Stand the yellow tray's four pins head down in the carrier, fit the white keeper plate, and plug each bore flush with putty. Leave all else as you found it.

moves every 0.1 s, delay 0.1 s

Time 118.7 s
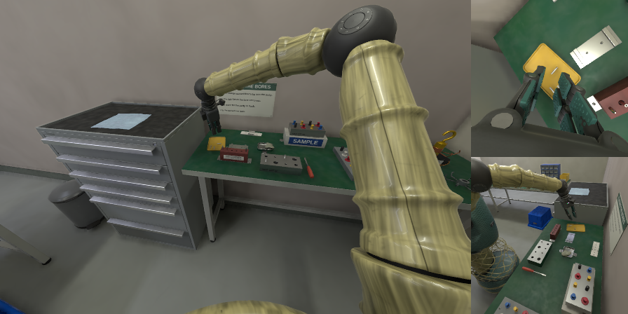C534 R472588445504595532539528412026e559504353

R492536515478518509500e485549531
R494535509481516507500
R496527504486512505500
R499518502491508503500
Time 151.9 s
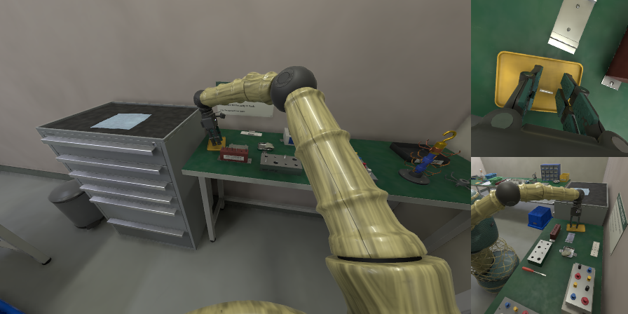C534 R474605448524597498490500400032e539523362

R495497492501535504500
R495497492502540505500e508495498
R496497493503541504500e510492497
R497499494504541504500e509488495
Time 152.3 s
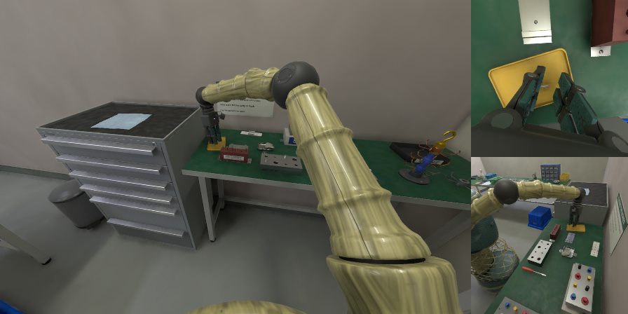C534 R472602444513599490437500422027e541519361

R496502495505541503500e507486493
R498503496505540502500e504486492
R499503498504538502500e501486492
R499504499504533501500
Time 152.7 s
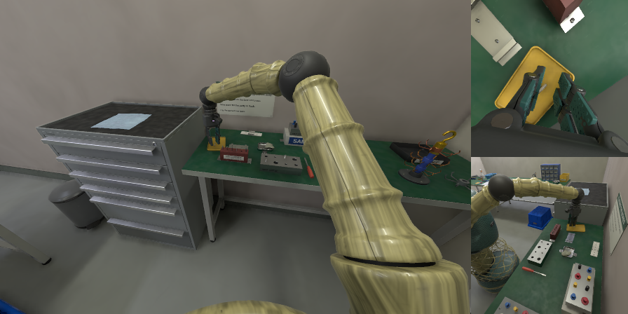C534 R471603443504600492406501466027e543514359

R499504499503524500500
R499503499502516500500
R500501500501508500500
hold
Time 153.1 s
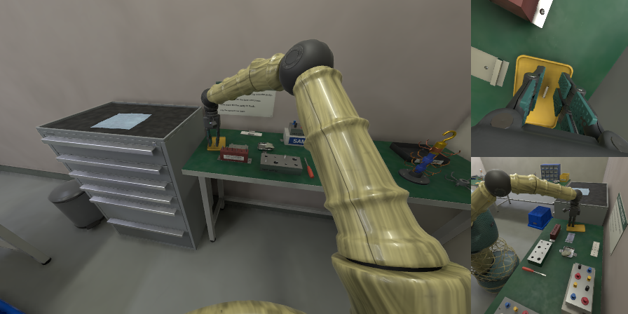C534 R470605442500600496400500505027e541510355

hold
hold
R500501499500500500490
R499503499
R499505500501499500500e503503503
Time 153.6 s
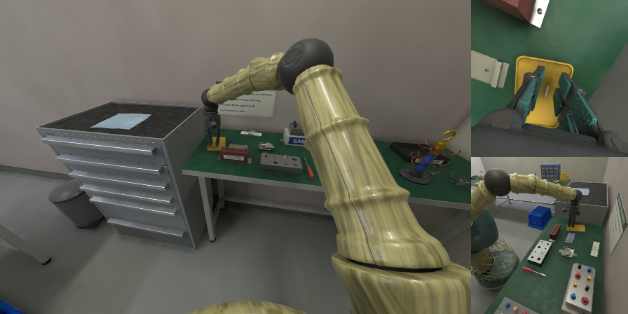C534 R470605442500600496400500506019e541510356

R499506500e503503503
R500506500
R499505499
R499505499
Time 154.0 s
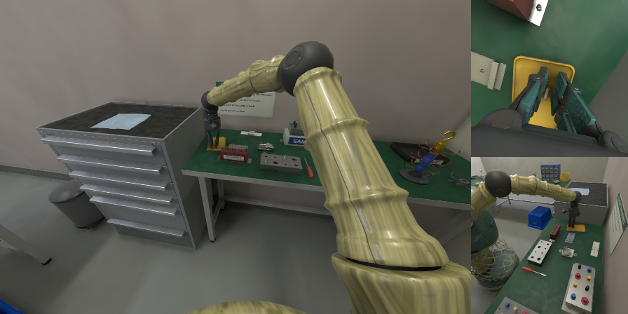C534 R470608442500600497400500505017e541511357

R500504499
R501502500500500500484
hold
hold
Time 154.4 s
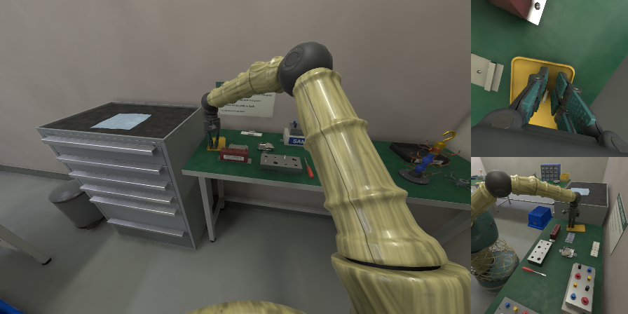C534 R470609442500600497400500505006e542511357

hold
hold
hold
R500492499500499500500
R500482499502495499500
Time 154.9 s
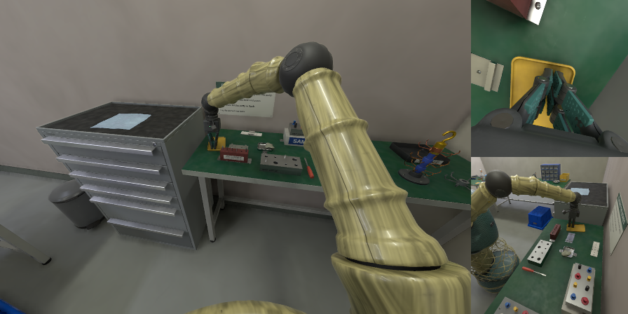C534 R470609442500600497400500505004e542511357

R502474499507486497500
R503472497511477496500
R505472496514472494500
R508472494515470492500e512469477
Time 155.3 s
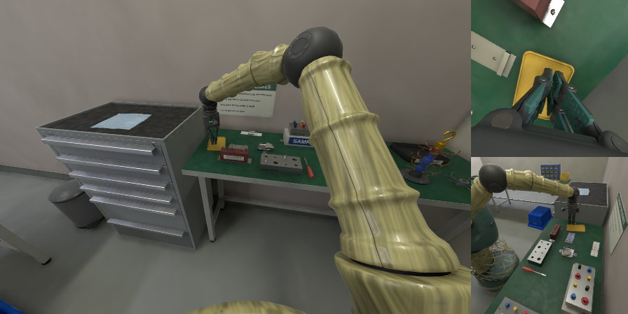C534 R471598442503599510402505480004e544500349

R510473491514470490500e513469476
R511475490514470488500e512469473
R513478488514471487500
R515480486514472485500
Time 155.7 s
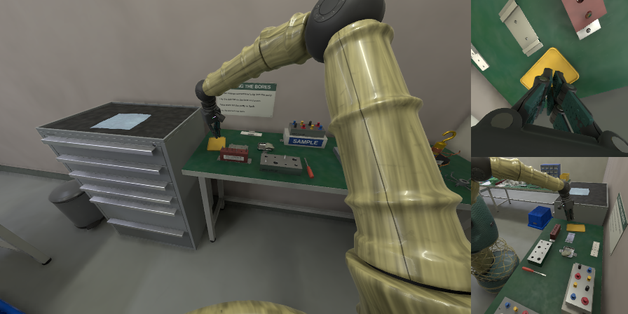C534 R476587438509593535423529443004e550487338

R517482485513472483500
R517484484513473481500e503473468
R518487483512474480500e499474467
R519490482512475479500e493474464
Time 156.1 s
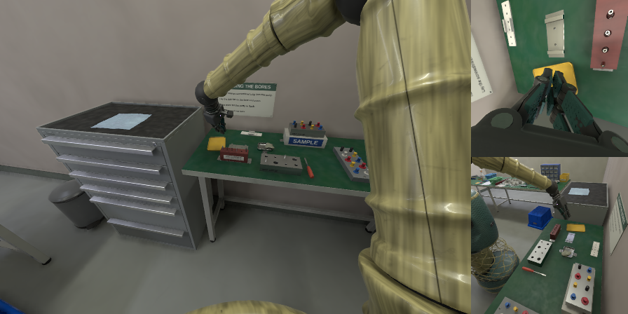C534 R482580432512583555457554428004e551477327

R519491482512477477500e486476463
R519493482512478475500e480479464
R519495482511480474500e476482466
R520497482511481473500e475486470
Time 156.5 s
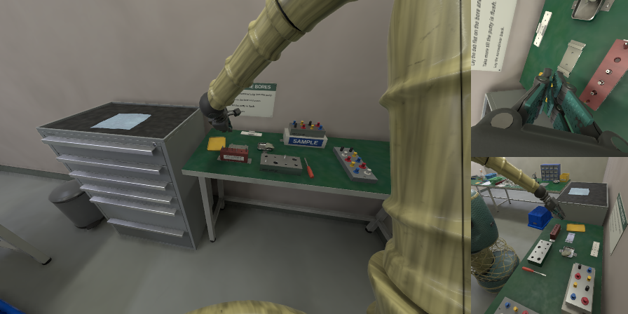C534 R492576424515563576512575435004e544465307

R518499483511482472500e474491475
R517502484511484471500e473495481
R516504485510486469500e469500487
R514505486510487468500
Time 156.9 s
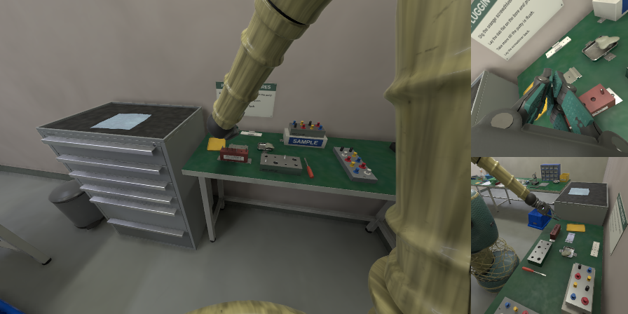C534 R500576416516542589558569457004e533462299

R512507488510489468500e461508496
R511509490510491468500e475512511
R509511492510493467500e485515524
R508513494510495468500e483519529
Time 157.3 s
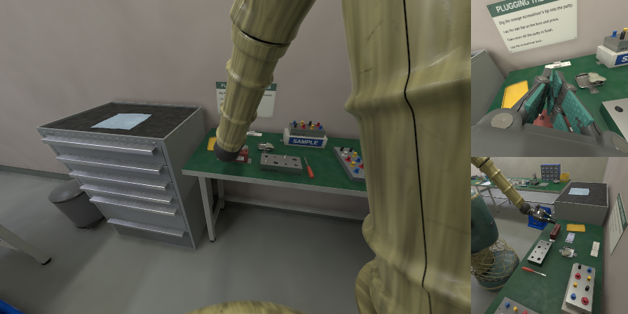C534 R505580411516520597590536477004e522466302

R504515496509496472500e485522532
R502517497508498477500e492523534
R502517499505499486500e495519527
R501516500e495514518
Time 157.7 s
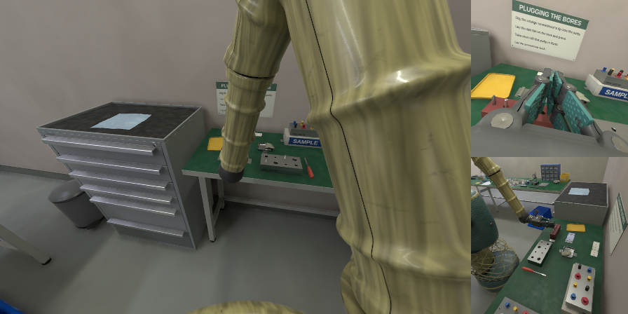C534 R507587409516501599599502484004e517475314

R499508499
R500503499
hold
hold
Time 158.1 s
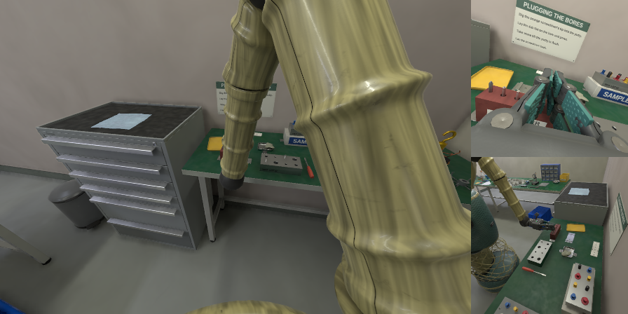C534 R507590409515500599599500485004e516477316

hold
R500501500
R500503500
R500503500
R500502499
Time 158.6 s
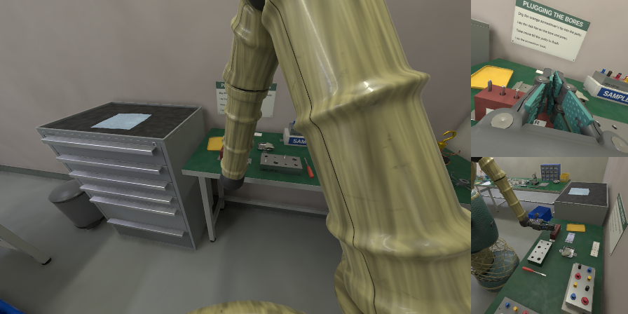C534 R507590409515500599599500485004e515477317

R500502499
R500502500
R500502500
R500502500
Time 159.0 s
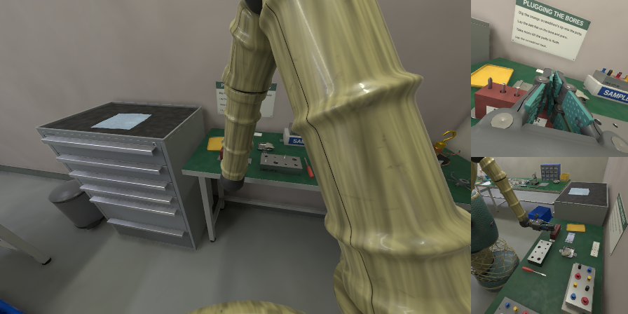C534 R507592409515500599599500485004e515478318

R500503500
R500503500
R500503500
R500504500500500500510
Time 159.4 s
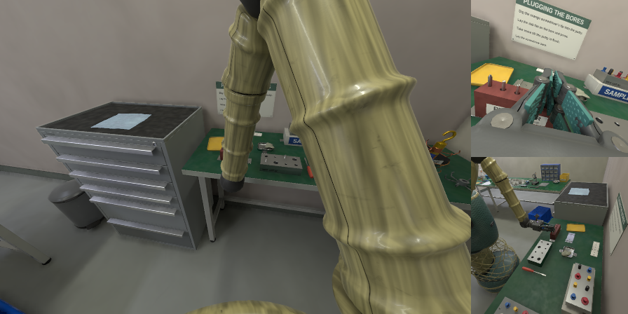C534 R507593409515500599599500485004e514479319

R500503500500500500504
R500500500
hold
hold
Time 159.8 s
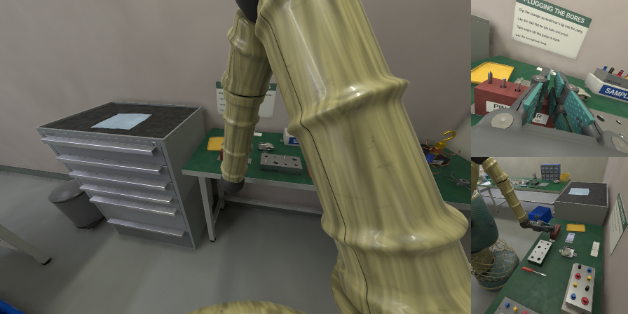C534 R507594409515500599599500485010e514480319

hold
hold
hold
hold
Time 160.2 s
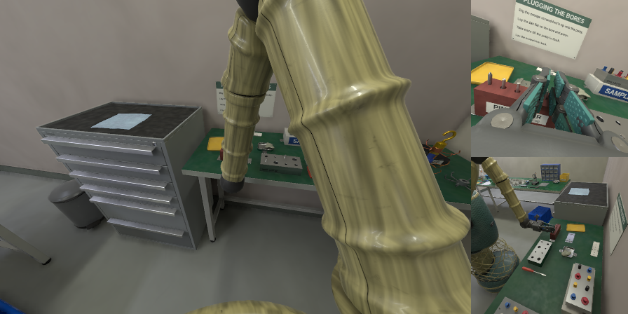C534 R507594409515500599599500485010e514480319

hold
hold
hold
hold
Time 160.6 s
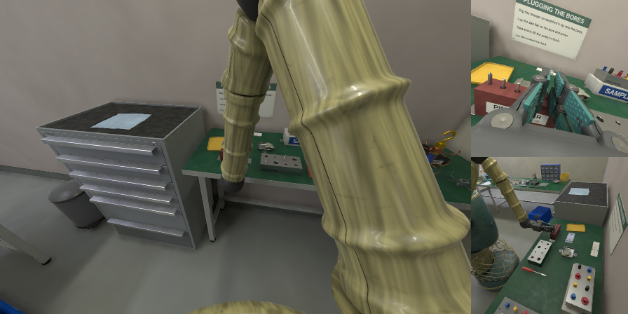C534 R507594409515500599599500485010e514480319

hold
hold
R499492496500500501500
R499483494498500503500
R501476500492501511500
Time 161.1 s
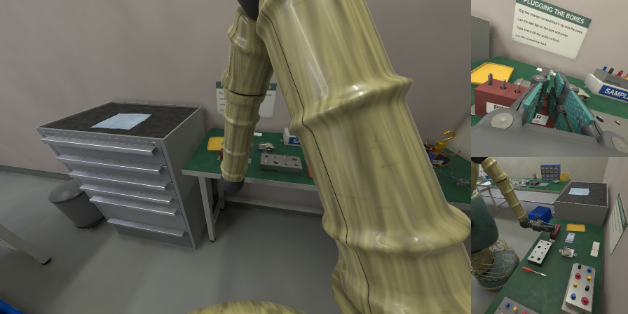C534 R507591408515501599599501485010e516476315

R503475509486502520540e568468479
R506477520483503526540
R506482527483504526540
R505488527485504521534
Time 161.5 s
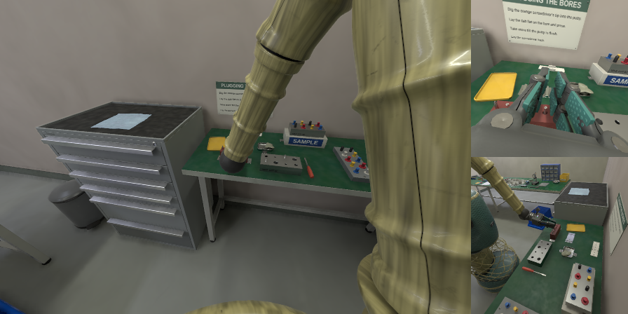C534 R508581414515525596594527478033e545466310

R505493526488505517500
R509498533486508518500e532505510
R511501542483510522500
R512504547483511522500
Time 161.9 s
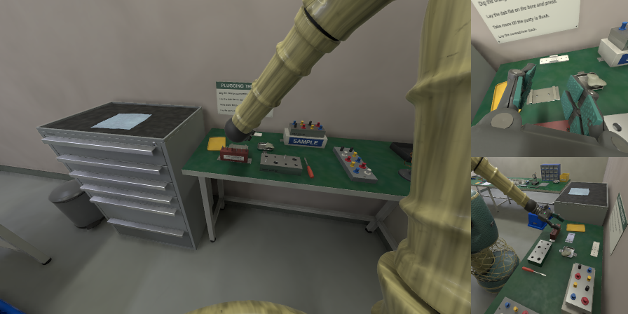C534 R512579428514550586580546461056e560468314

R511506547484512520500e523520528
R511509547484514519500e533531539
R513514549483516519500e539542547
R514517550482518518500e535551552
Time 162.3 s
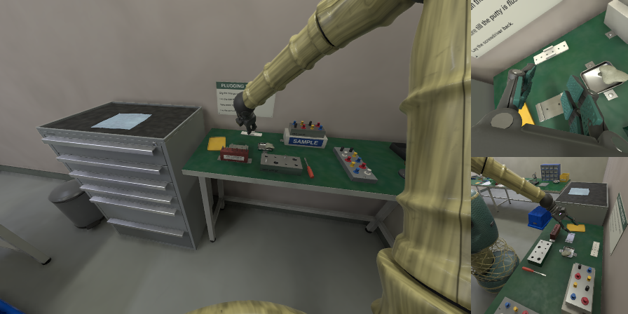C534 R516581446510571570558553438056e569475324

R512520549481519517500
R511522546480521515500
R510525543480522513500
R508526539481522511500
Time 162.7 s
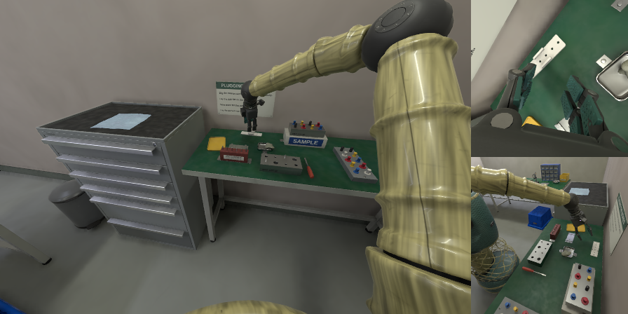C534 R522591470506592538518537409056e576506352

R507525532482521509500
R505522524484519506500
R503516515488514504500
R501510509493509502500
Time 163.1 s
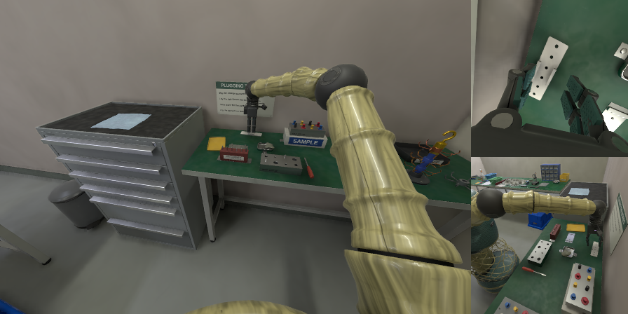C534 R525602482502599510486511402056e565529366

hold
R499500501500501500500
R500499499
hold
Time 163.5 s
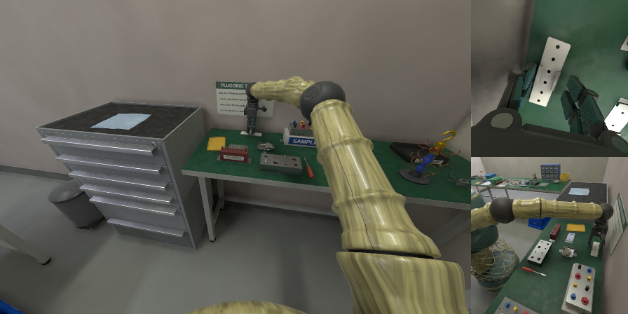C534 R525604484501600506480506402056e563532368

R501500501500500500497
R501501502500501500500
R501503503499502500500
R501504503498502500500
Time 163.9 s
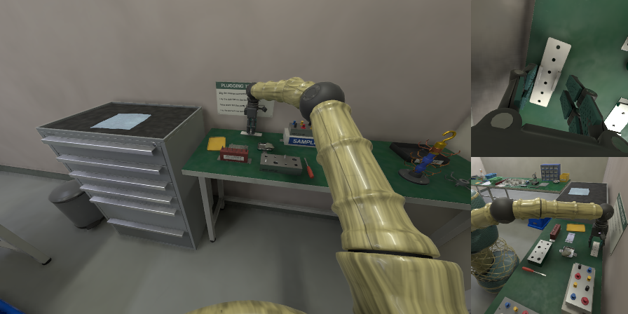C534 R526604485501600506479506402053e562534368

R500505503498502500496
R500505501
R500505500
R500504500
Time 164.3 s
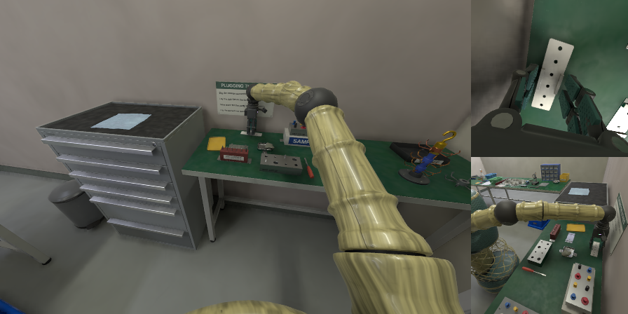C534 R526607486501600503477503403049e560537369

R499505500
R499505500
R500504500
hold
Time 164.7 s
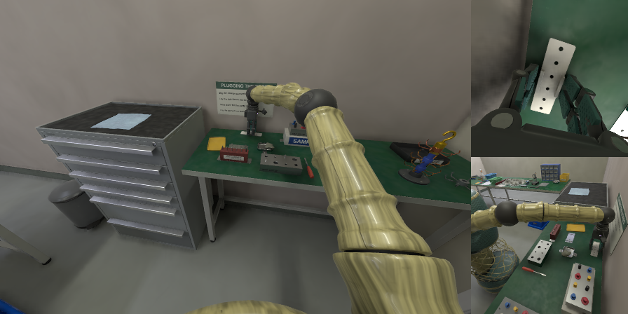C534 R526609486501600503477503403049e560538370

hold
R499499500500500500482
hold
hold
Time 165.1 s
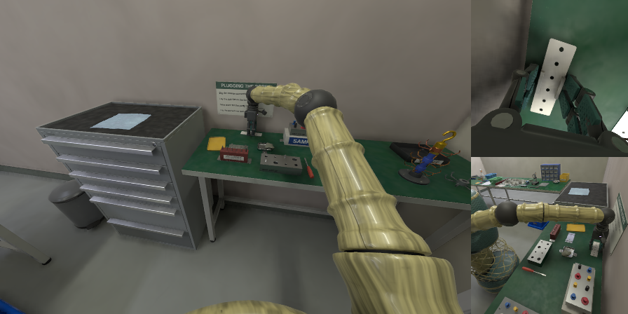C534 R526609486501600503477503403039e560538370

hold
hold
hold
R499492497
R499483494
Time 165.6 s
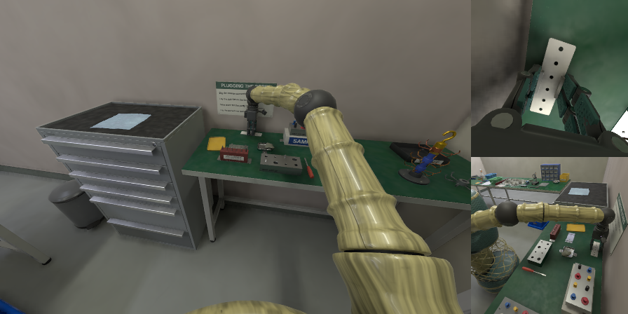C534 R526609485501600503477503403039e560537369

R497471487e510478491
R494466479e514470487
R490464469499499500500e517460481
R486466459e520455476
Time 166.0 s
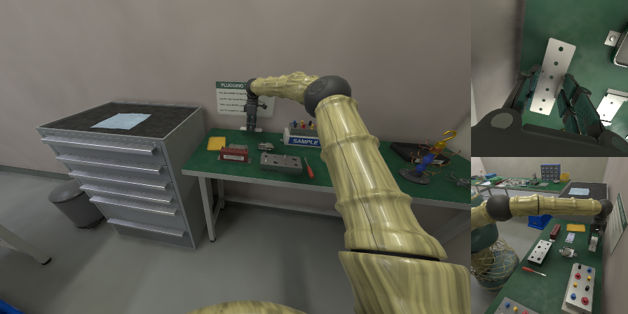C534 R524595477501600503478504403039e566524364

R483472451499499500500
R482480447499498500500
R480486446
R480490446498499500500
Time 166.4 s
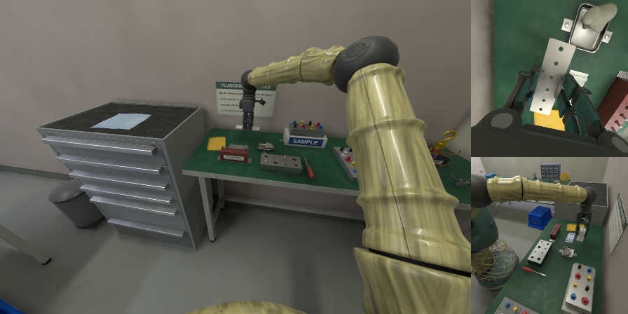C534 R516586455501600504480504402039e575505351

R480494445e514473476
R480496445498499500500
R480498446
R479500446499499501500
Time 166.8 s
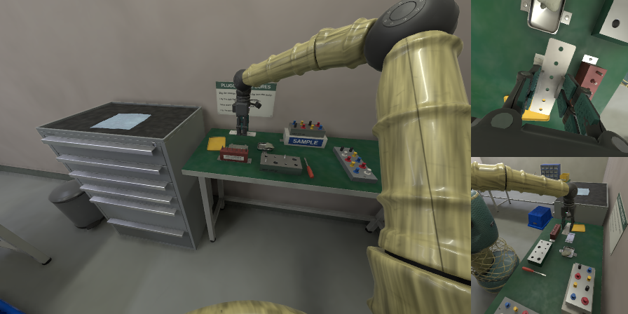C534 R507584431501600502481503402039e579493341

R479502445499499500500e506481480
R481502447498499500500e504484482
R483503455
R485504462498498500500
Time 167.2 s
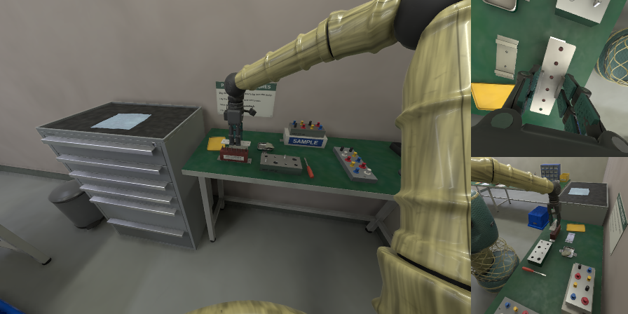C534 R500585409501600502482502402039e581484332

R489504473
R493503483
R497502492
R499501497
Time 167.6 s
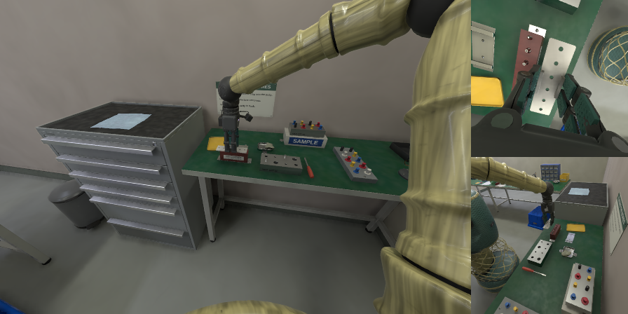C534 R496586400501600500484501401039e580482330

hold
hold
R501500509
R504501519501499500500
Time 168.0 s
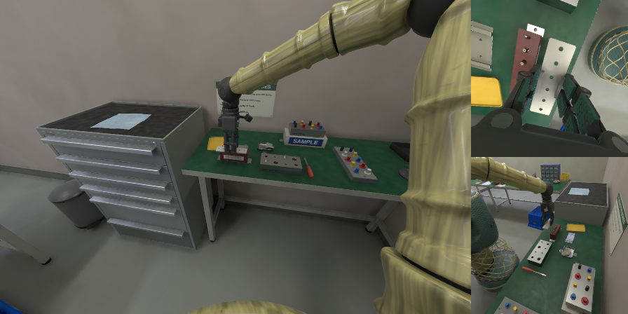C534 R497587402501600500484501401039e580482330

R506503527
R506504529501500500500e499512514
R504506522
R502507513502500500500
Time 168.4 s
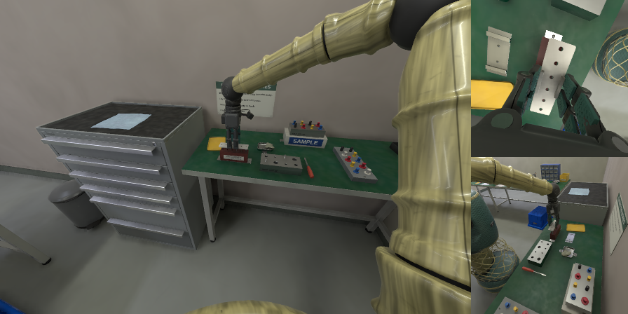C534 R499589413501600501484501401039e579487335

R500505505
hold
hold
hold
R500500499
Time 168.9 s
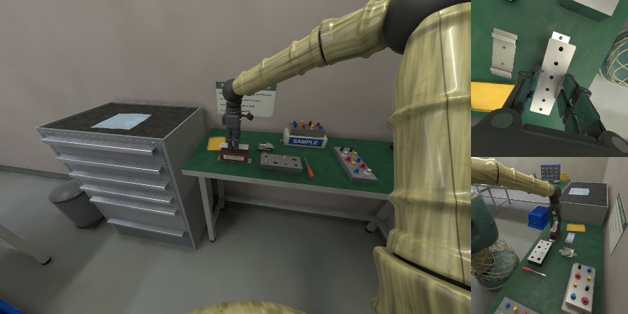C534 R499590414501600503484503401039e579488336

R500502499
R500504500
R500505500
R500505500
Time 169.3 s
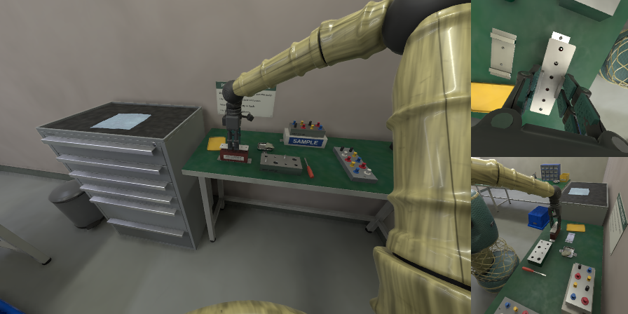C534 R499592414501600502484502401039e579488336

R500504500
R500505500
R500505500
R500505500
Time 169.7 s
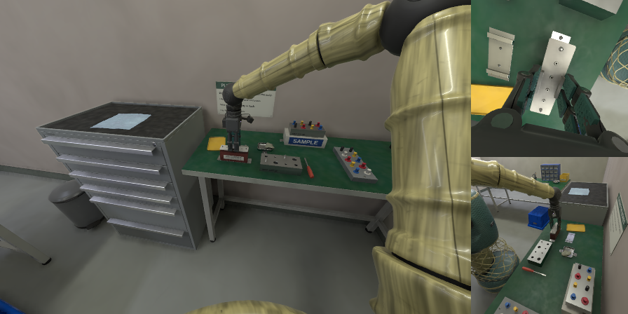C534 R499594414501600503484503401039e578489337

R500504500
R500504500
R500505500
hold
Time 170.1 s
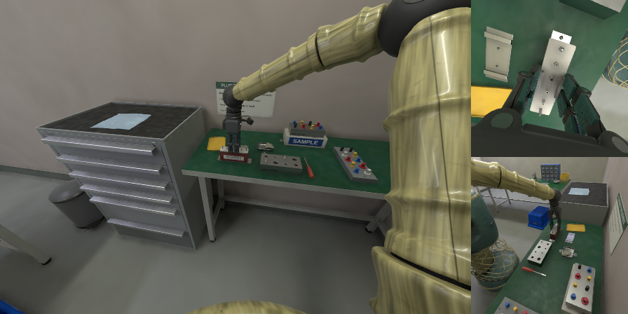C534 R499596414500600503484503401039e579489338

R500502500
hold
hold
R500500500500500500500
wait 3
R500500500500500500511
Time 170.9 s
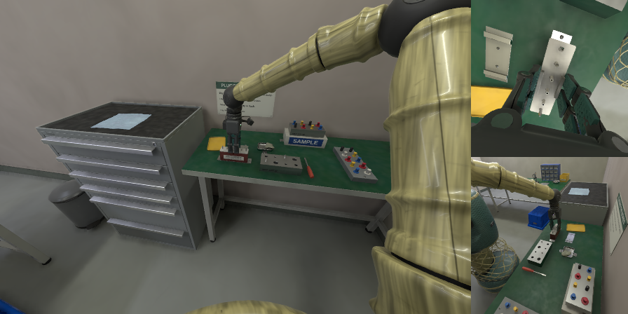C534 R499596414500600503484503401039e578489338

hold
hold
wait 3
R499497500
R499490500499500499500
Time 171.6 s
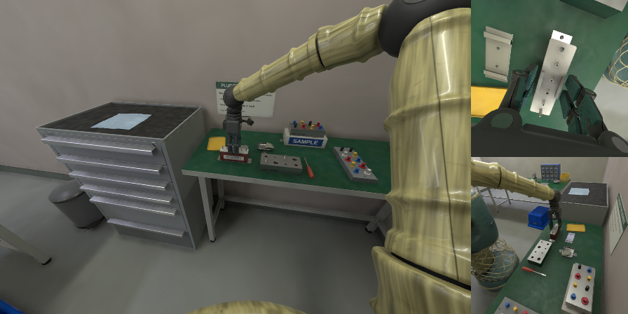C534 R499596414500600503484503401050e578489337

R502483499499496499500
R508477498498488500500
R519476497498480501490
R535480496499474501500
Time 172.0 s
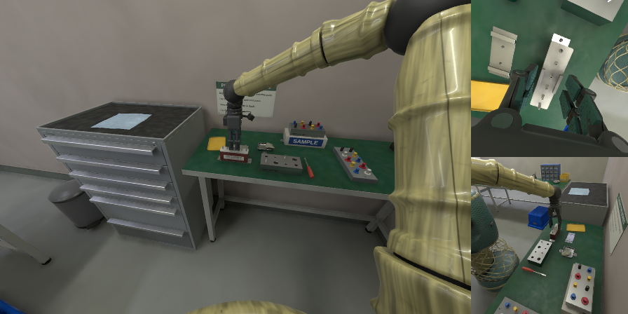C534 R502588414501600501496501400050e585489335

R549486494499471501500e556512489
R556490492499472500500e560516486
R560493492500474500500
R561494492500476500500
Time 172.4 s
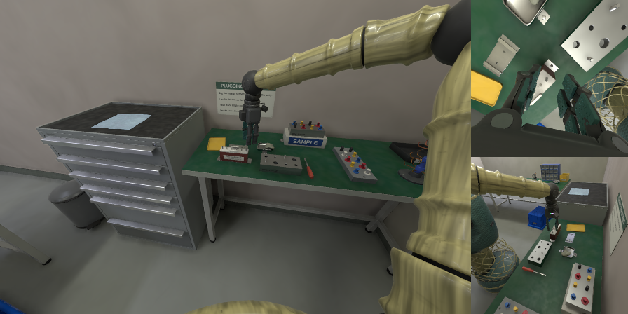C534 R520583411500600500533500406040e603493331

R561495491500477500500
R561497492500478499500e552523478
R561499492500478499500
R561502492499477499500
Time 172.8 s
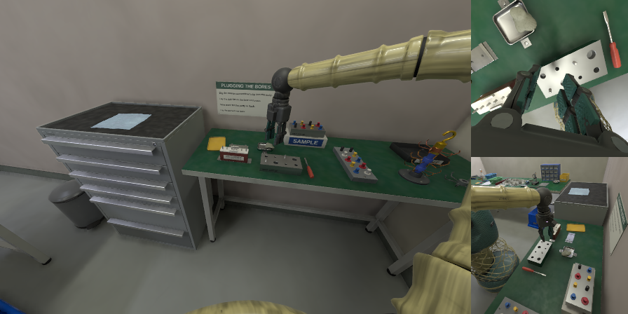C534 R551581408499600501567501426040e634505319

R560505492499475499500
R557511493500473499500e542535479
R550517494500473499500e538537482
R537524495500475499500
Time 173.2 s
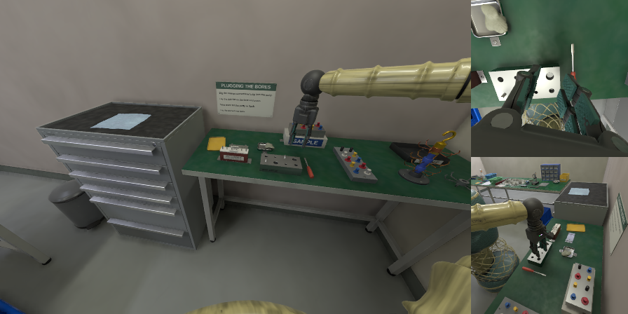C534 R576584405499600500590501457040e652520310

R523525496500479499500
R512521498500485499500
R505514499500490500500
hold
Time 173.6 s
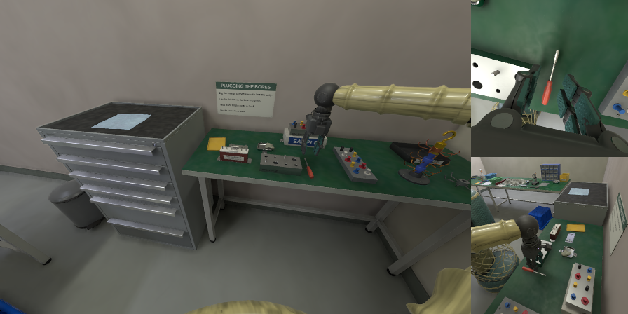C534 R586594404500600500599500484040e658527308

R500501500
R499499500500500499500
hold
R500502500500500500496
